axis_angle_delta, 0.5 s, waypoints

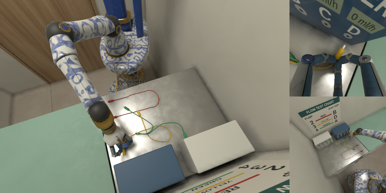R 704 82 27, 45 21 -87, 32 -95 -7, 1, tips 0 -13 132, 9 6 132, -1 2 132. Base. Camera 761 218 731, -43 -4 -90, 0 100 -4

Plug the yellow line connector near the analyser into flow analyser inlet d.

position: 0.5 0.0 -0.3; rotation: 0.69 0.04 -0.72 0.3; gripper: 0.0; thumb: 0.0 0.8 -0.5; index: -1.0 -0.7 -0.8; middle: 1.0 -0.7 -0.9
base: 0.0 0.0 0.0
